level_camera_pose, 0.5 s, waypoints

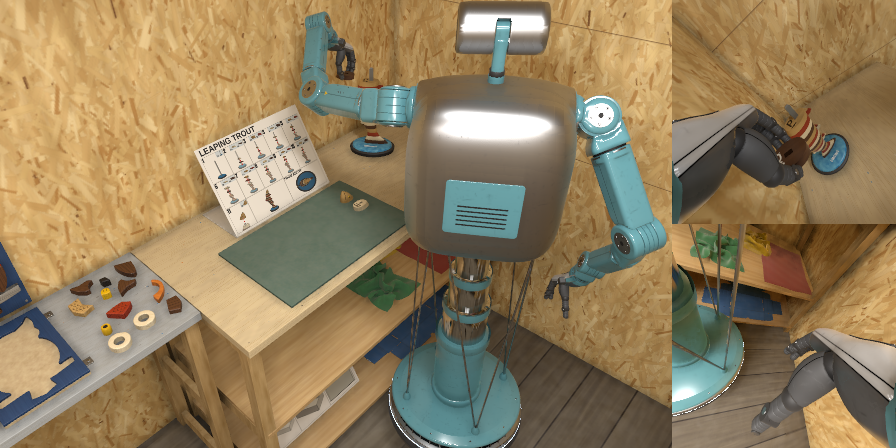R 640 1313 1250, -10 96 -26, -13 25 96, 96, tips 15 -12 123, 21 106 124, 4 106 125. L -1 755 1846, 6 100 -5, -55 -1 -84, 35, tips 15 -21 124, 21 -71 125, 3 -71 125. Base. Camera 1950, -3 61 79, 100 5 0
R660828563490596474487525596096t500500500i500500500m500500500 L500689712506600495445499416035t500500500i500500500m500500500 B500500500

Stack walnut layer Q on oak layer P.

L515685736506600499477500403020t500493499i499505499m500501500
